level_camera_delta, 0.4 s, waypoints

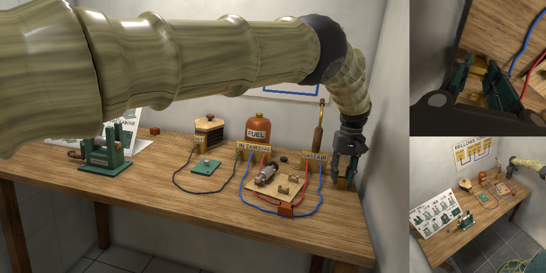R 461 435 867, 0 100 0, -98 1 21, 31. Base. Camera 474, 1 34 94, 100 -3 0

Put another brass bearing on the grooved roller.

R455436505500481500490 B500500500
